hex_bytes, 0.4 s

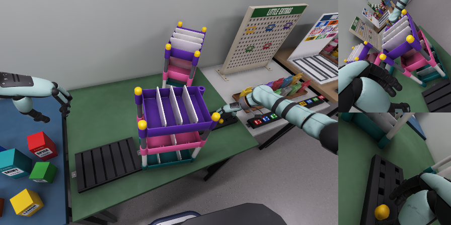R 341 627 471, 0 100 0, -99 0 13, 37, tips 13 14 104, 18 64 105, 4 64 105. L -214 298 205, 0 100 0, -79 0 -61, 21, tips 13 -22 104, 18 -56 105, 3 -56 105. Base. Camera 1437, 8 79 61, 99 -11 0

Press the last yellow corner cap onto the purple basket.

8038038A98018097EE8938008008008008008008008008007FE804801800800800BD2800800800800800800800800800800800800
